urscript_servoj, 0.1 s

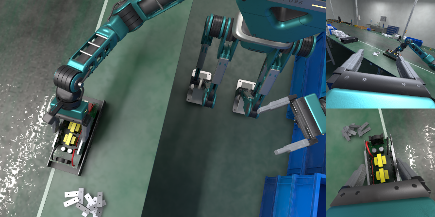R joints 18 46 13 82 -133 76 -12, 518 -541 843, 58 -3 -82, -5 -100 0, 87. L joints 25 17 -22 134 -129 58 -6, 424 -5 1072, 53 -85 -7, -85 -53 -3, 94. Torso joints 148. Camera 605 -235 1803, -23 -4 -97, -23 97 1
servoj([0.3065, 0.8014, 0.2246, 1.4373, -2.3166, 1.3301, -0.2090]) # right
rq_move(20) # right
servoj([0.4294, 0.2994, -0.3840, 2.3381, -2.2561, 1.0160, -0.1023]) # left
rq_move(0) # left
set_torso([0.148])

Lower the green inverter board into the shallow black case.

servoj([0.2930, 0.7925, 0.2221, 1.4263, -2.3198, 1.3040, -0.2172]) # right
rq_move(62) # right
servoj([0.4283, 0.3004, -0.3831, 2.3394, -2.2552, 1.0153, -0.1027]) # left
